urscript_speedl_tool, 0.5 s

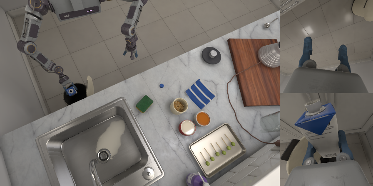R -416 1277 442, 49 46 -74, -84 0 -55, 57. L 29 1060 658, 0 100 0, -99 0 15, 72. Base. Camera 1902, 9 94 33, 100 -9 0

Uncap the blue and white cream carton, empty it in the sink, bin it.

speedl(in_tool([-0.233, -0.004, 0.011, -0.25, -0.41, 0.19]), a=5) # right
rq_move(82) # right
speedl(in_tool([0.000, 0.000, 0.000, 0.00, 0.00, 0.00]), a=5) # left
rq_move(0) # left
set_base([0.000, 0.000, 0.000])
